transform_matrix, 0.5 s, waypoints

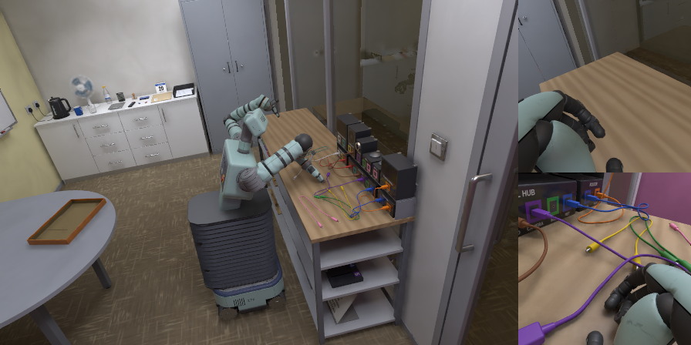R 545 -34 1, 58 1 -82, 2 -100 0, 16, tips 14 20 91, 14 59 91, 5 37 63. L 423 482 241, 52 -5 -85, -10 -100 0, 15, tips 14 -20 91, 14 -59 92, 6 -36 62. Base. Camera 42 -1586 1013, 8 87 -49, 98 -16 -13
right matrix: 0.818 0.017 0.576 0.545 0.016 -1.000 0.005 -0.034 0.576 0.005 -0.818 0.001; gripper: 0.016; thumb: 0.014 0.020 0.091; index: 0.014 0.059 0.091; middle: 0.005 0.037 0.063
left matrix: 0.850 -0.098 0.517 0.423 -0.082 -0.995 -0.055 0.482 0.520 0.004 -0.854 0.241; gripper: 0.015; thumb: 0.014 -0.020 0.091; index: 0.014 -0.059 0.092; middle: 0.006 -0.036 0.062
base: 0.000 0.000 0.000

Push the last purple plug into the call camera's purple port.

right matrix: 0.762 0.360 0.538 0.550 0.295 -0.933 0.207 -0.033 0.576 0.001 -0.817 0.038; thumb: 0.014 0.019 0.091; index: 0.014 0.060 0.091
left matrix: 0.850 -0.098 0.518 0.423 -0.082 -0.995 -0.055 0.482 0.521 0.004 -0.854 0.242
